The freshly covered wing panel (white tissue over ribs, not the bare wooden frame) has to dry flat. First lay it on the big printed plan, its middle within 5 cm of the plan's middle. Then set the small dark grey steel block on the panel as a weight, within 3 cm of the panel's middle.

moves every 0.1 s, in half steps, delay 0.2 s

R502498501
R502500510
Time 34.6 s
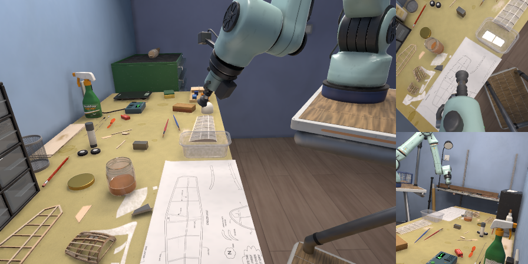C523 R502539385458581541570500572040e569421395

R504504524
R505512549
R506518574
R506522592
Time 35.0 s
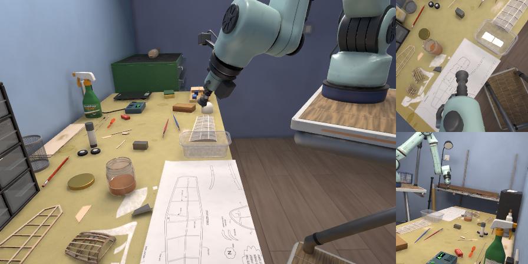C523 R502541390458581541570500572040e569421397

R506524601
R507524604
R509524605
R509526605
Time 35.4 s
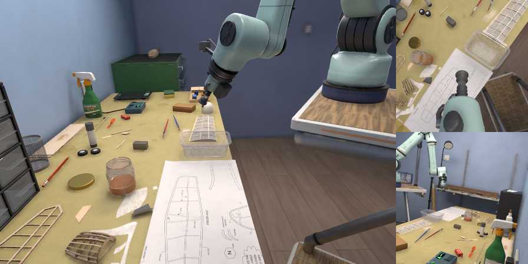C523 R503546412458581541570500572040e565421404

R507526604
R507526604494500495500
R506526601488500488500
R506528601483500480500
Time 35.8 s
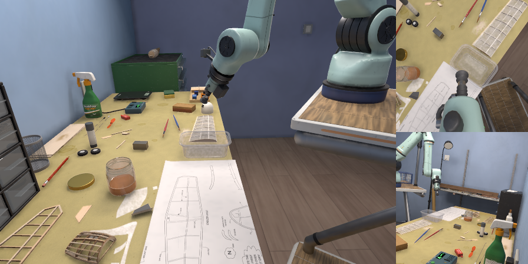C523 R504553438461583539570500571040e557422421

R505528598478500476500
R508530597476500472500
R507532595476500472500
R506534597476500472500
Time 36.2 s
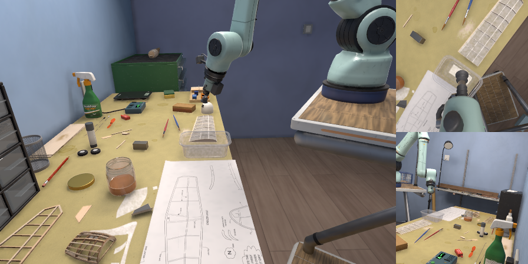C523 R505559457475593526570499571040e552425441

R507536595476500472500
R506542592476500472500e455552529
R505548589477500475500e446564525
R505552576483500480500e451568536
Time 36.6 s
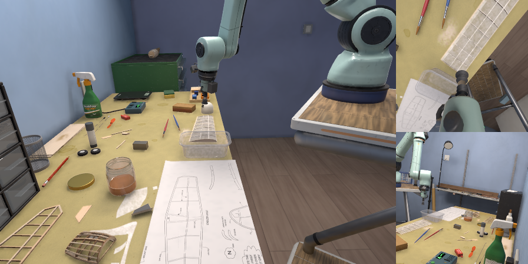C523 R506568478496600508570497572040e545434453

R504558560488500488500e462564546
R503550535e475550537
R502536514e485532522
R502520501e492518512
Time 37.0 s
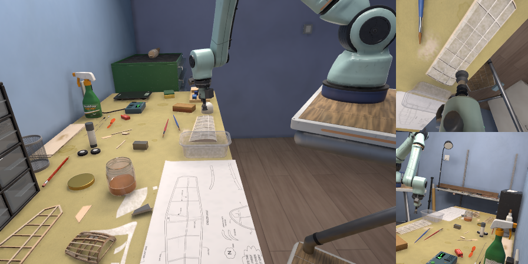C523 R506580492506600498569497572040e537447461

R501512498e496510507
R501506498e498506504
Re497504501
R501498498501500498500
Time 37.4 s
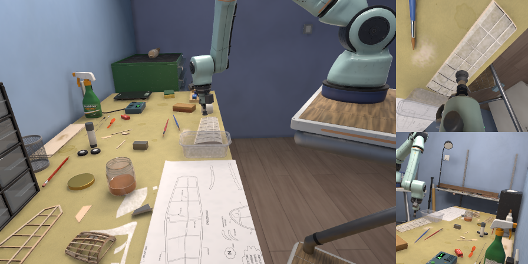C523 R506584492506600499569497572040e535450463

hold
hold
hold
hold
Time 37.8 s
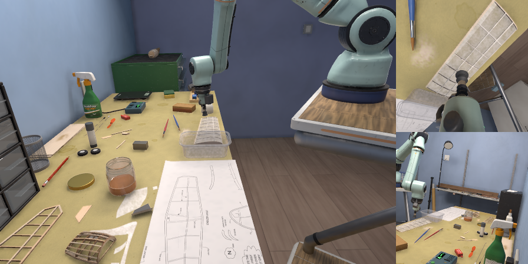C523 R506584492507600499569496572040e535450462

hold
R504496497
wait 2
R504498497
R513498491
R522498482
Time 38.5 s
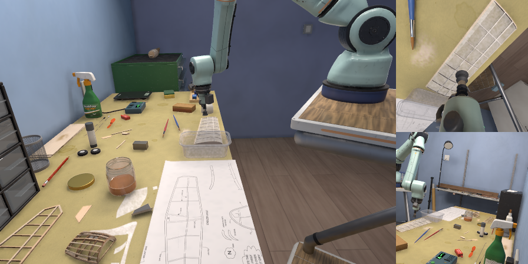C523 R507584491507600499569496572040e535450462

R521498484
R514498489
R511498492
R510498494
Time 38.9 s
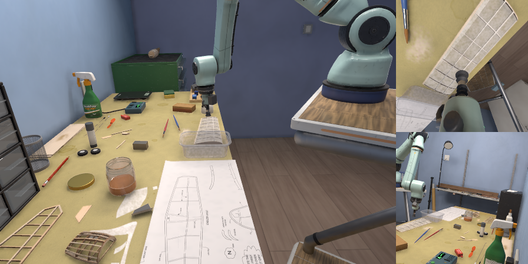C523 R510584489507600499569496572040e537448462

R506498496
hold
hold
R501516498499500502460
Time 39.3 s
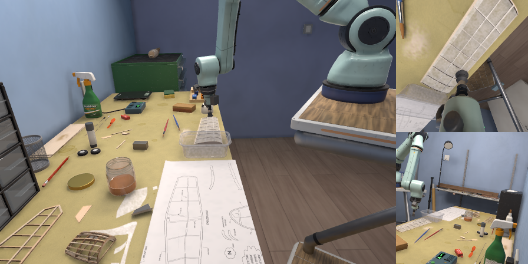C523 R511584488507600499569496572040e537447463

R504536497
R503546499
R503546499
R503536499e492530525
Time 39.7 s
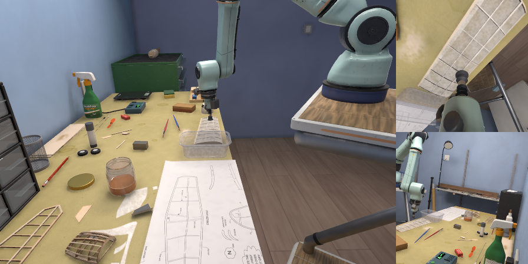C523 R512591488506600499569497572000e535452467

R501524498e496520518
R501510498e497510510
Re499502502
R502486501
